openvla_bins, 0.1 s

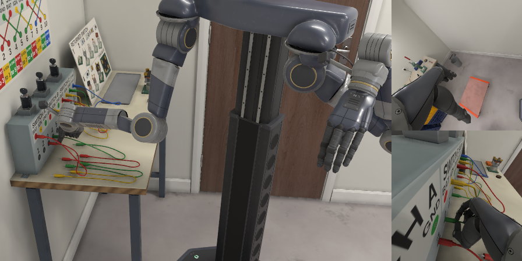R -512 34 1587, -49 70 52, 21 -48 85, 0, tips 15 38 105, 20 53 109, 6 45 63, -10 43 56, -22 42 51. L 300 45 910, -5 86 50, 58 -38 72, 96, tips 15 12 123, 21 -106 124, 4 -106 125, -13 -107 122, -28 -104 102. Base. Camera 885, 5 -86 -50

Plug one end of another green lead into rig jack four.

127 128 128 128 128 128 0 128 128 128 128 128 128 128 128 128 128 128 128 128 128 128 128 128 128 128 128 128 255 128 128 128 128 128 128 128 128 128 128 128 128 128 128 128 128 128 128
